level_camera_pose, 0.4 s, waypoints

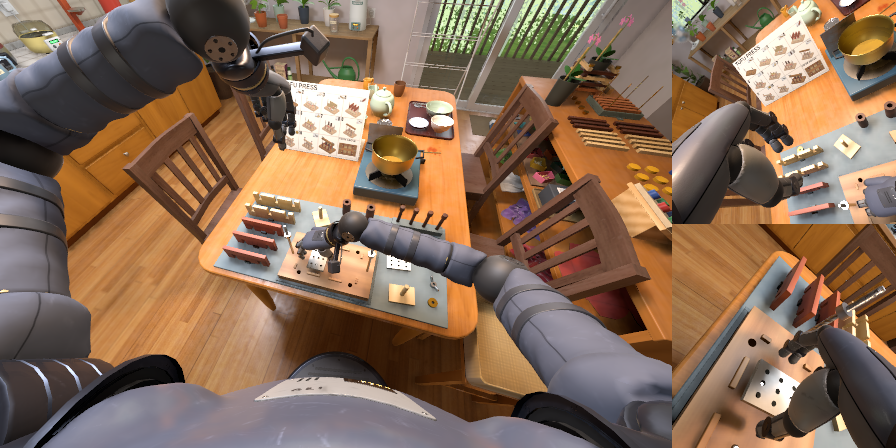R -61 627 331, 1 100 3, -96 0 28, 78, tips 15 -2 125, 24 91 126, 7 91 126, -10 41 58, -22 40 54. L -101 253 402, 0 100 0, -8 0 -100, 33, tips 15 -23 124, 23 -71 125, 6 -71 125, -10 -40 67, -22 -39 59. Base. Camera 700, 0 81 59, 100 0 0
R485657333501600503404500528078t500500500i500500500m500500500r500500500l500500500 L475563351500600500492500400033t500500500i500500500m500500500r500500500l500500500 B500500500

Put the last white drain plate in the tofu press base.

R519651346501600501402500521096t500494499i500511500m500512500r500499507l501499505 Lm500501500r500500499l501500500
